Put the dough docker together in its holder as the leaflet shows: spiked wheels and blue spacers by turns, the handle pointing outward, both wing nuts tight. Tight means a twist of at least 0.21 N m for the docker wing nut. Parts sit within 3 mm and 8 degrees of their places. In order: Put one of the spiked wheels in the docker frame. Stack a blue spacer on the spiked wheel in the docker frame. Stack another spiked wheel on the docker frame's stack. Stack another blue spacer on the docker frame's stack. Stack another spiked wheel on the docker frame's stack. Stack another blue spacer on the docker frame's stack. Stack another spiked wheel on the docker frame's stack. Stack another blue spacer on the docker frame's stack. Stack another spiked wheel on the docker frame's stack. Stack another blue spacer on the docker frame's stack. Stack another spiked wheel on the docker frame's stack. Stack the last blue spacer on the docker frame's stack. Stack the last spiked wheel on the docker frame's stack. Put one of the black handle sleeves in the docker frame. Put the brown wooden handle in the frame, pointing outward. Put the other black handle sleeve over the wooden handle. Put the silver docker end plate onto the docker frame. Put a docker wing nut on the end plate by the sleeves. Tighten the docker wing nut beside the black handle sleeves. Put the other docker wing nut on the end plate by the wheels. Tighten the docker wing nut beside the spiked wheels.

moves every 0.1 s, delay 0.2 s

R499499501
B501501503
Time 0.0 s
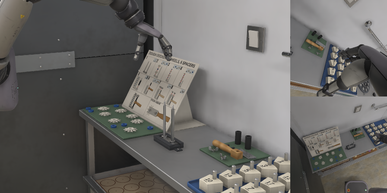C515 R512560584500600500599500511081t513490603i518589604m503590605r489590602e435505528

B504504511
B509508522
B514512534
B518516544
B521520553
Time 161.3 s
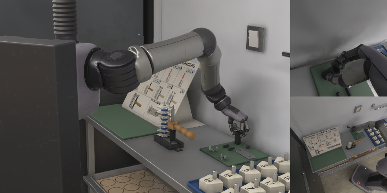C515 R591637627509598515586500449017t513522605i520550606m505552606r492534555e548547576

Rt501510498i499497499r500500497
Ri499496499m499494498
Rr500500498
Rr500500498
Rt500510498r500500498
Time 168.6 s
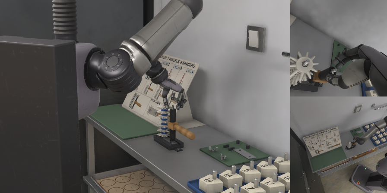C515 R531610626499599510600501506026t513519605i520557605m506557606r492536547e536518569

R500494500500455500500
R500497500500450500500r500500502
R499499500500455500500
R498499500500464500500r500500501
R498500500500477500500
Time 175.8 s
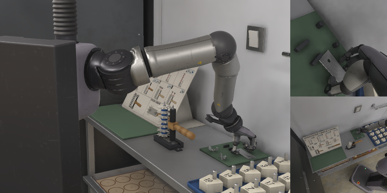C515 R592648603503600492592500540024t513512591i514562591m505537561r492534555e557547549

hold
hold
R499493500
R499487500
R500482500
R499481500
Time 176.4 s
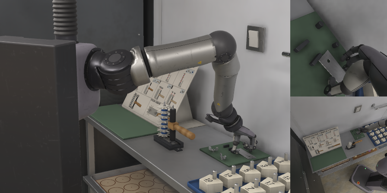C515 R592647603503600492592500540027t513512591i513566591m505537562r492534556e557546549

R499486500
hold
hold
hold
hold
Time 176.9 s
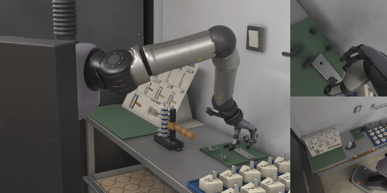C515 R592642603503600492592500540027t513512591i513566591m505537562r492534556e556543547

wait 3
R499506499
R499513499
R499518499
R499517500
R498512500
hold
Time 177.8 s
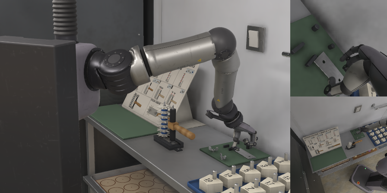C515 R592645603503600492592500540027t513512591i513566591m505537562r492534556e557545548

hold
hold
Rt500505500i500496500
Rt501505500i501495500
hold
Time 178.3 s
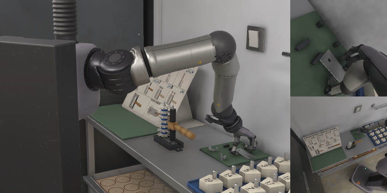C515 R591648603503600492592500540027t513512591i513566591m505537562r492534556e557547549

R500499500i500495500
Rt500501500i500495500
Rt500501500
R499499500t500502500i501495501
Rt500501500i500499500
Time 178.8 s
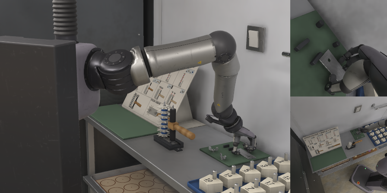C515 R592648603503600492592500540018t514517591i514559591m505537562r492534556e557547549

Rt500503499i501497499m500500499r500500498
R499500500500501500500m500500497
Rt500505499i500495498r500500497e501502497
Ri500494498m500500497
R499500500i501494498r500500498
Rt501505498i501493498m500500498r500501498
hold
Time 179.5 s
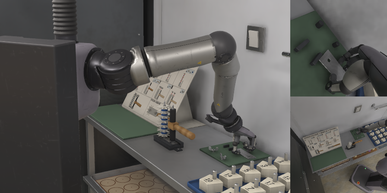C515 R591648603503600492592500539017t514518591i514558592m505537559r492534553e557547549

Rt501507498i501492497m500500498r500501498
hold
Rt501508497i502491496m500500498r500501498
R499499500
Rt501509497i502489496m500500498r499501498
hold
R499497500
R499495500m500501498r500500499
R499486500
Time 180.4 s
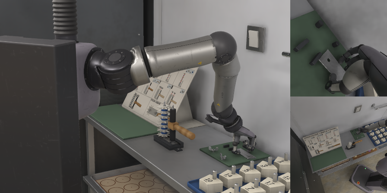C515 R591648603503600492592500539016t514518591i515558592m505537554r491536548e557547549

R499472500
R499453500500499499500
R499433500e490465472
R499419500500498500500
R499412500
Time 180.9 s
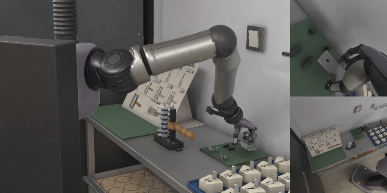C515 R592638603504600492592500539017t514518591i515558592m505538553r491536547e556542545

R495411501
R488412505499498500500e476461477
R472426513499498500500e477467487
R451448524e480471504
R434470533499498501500e481473521
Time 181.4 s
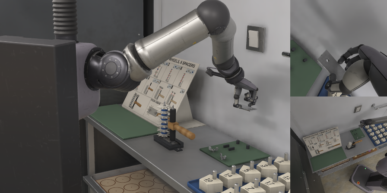C515 R590603604504600493591500541017t514518591i515558592m505538553r491536547e549525534

R424486539499497501500
R421495541
R420499541500497500500
R419502541500497500500
R420506540
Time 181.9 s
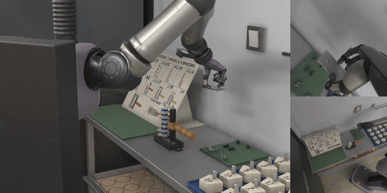C515 R566593616504600492590500544017t515518591i515558592m505538553r491536547e540514541

R427508536500498501500
R440508530500498501500
R458506521
hold
R490501504
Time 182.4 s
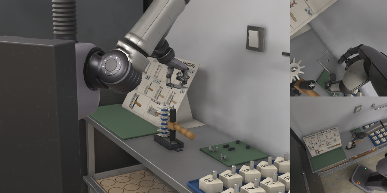C515 R534595632504600491588501547017t515518591i515558592m505538553r491536547e529509563

hold
hold
hold
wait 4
R497509499502499502500
R494519497504499503500
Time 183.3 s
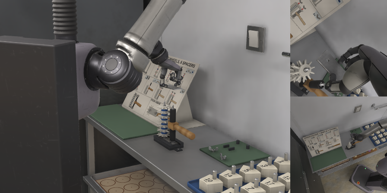C515 R530596634503600492588501548017t515518591i515558592m505538553r491536547e527509567

R493528495505499504500
R493529495505499504500
R494526497
R496520498
R497512499
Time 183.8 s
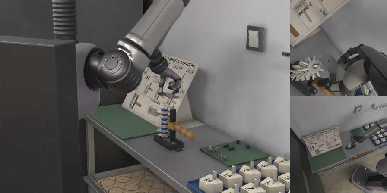C515 R528605633499600497587502549017t515518591i515558592m505538553r491536547e529511568

hold
hold
hold
hold
R499503500501500500500
R499505500
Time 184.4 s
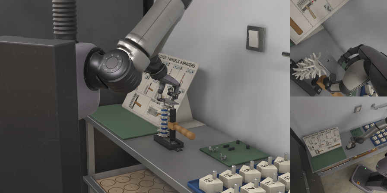C515 R528609633498600498587502549017t515518591i515558592m505538553r491536547e529513571

R499505500
hold
hold
hold
R499501500
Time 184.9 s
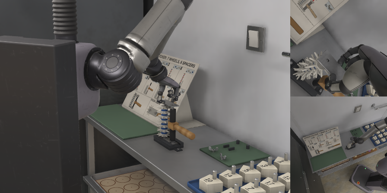C515 R528611633498600499587502549017t515518591i515558592m505538553r491536547e529514572

R499504500
R499506500
R499507500
hold
hold
hold
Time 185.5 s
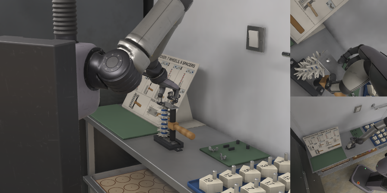C515 R528613633498600499587502549017t515518591i515558592m505538553r491536547e529515573

hold
Rt500505498i501494498
R499498500t499500500i500499500
Rt500498500i500502500
R499496500t500497500i500503500
R500489499t500495500i500506500
